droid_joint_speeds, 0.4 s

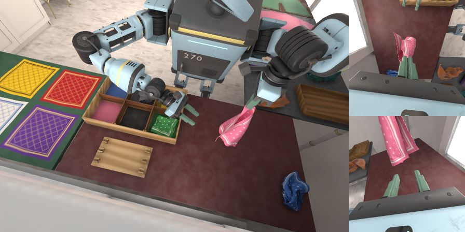R joints 110 44 -103 125 63 -14 18, 424 16 208, 20 89 -42, 98 -22 0, 41. L joints 156 37 -107 103 125 -92 140, 434 172 390, 1 0 -100, -98 20 -1, 2. Torso joints 443. Base. Camera 785 -43 793, -51 -4 -86, -22 97 9

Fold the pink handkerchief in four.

[0.00, 0.00, 0.00, 0.00, 0.00, 0.00, 0.00, 0.63, 0.00, 0.00, 0.00, 0.00, 0.00, 0.00, 0.00, 0.97, 0.000, 0.000, 0.000, 0.000]
